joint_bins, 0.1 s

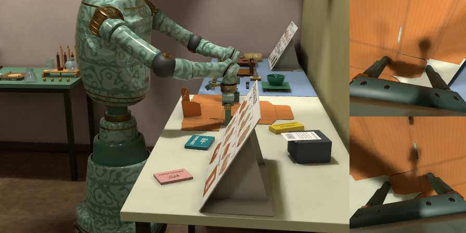R joints 67 19 -74 68 94 -98 69, 547 -119 15, -1 5 -100, -13 99 5, 101. L joints 57 32 -65 86 91 -105 88, 504 186 14, 0 -4 -100, -15 99 -4, 100. Torso joints 318. Base. Camera 855 -2000 610, -26 92 -29, 96 27 -2

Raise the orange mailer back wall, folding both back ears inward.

128 126 128 126 128 128 128 232 128 127 128 128 128 128 129 232 128 128 128 128
